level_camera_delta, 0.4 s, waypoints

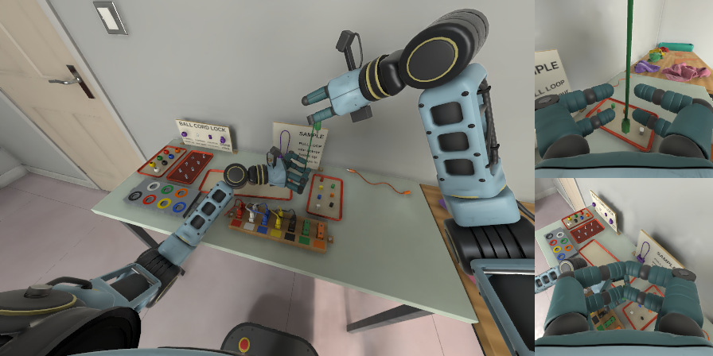R 103 180 398, -48 61 63, 80 0 60, 0, tips 19 -3 109, 19 6 111, -19 5 110, -19 -6 110. L 129 365 395, 98 4 17, 17 0 -99, 21, tips 19 19 109, 19 -19 109, -19 -19 109, -19 19 109. Base. Camera 513, 0 71 70, 100 0 0

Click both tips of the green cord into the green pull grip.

R500500500t500514486i500478477m500480479r500520478 L500500500500500500491t500495500i500505500m500505500r500495500 B500500500
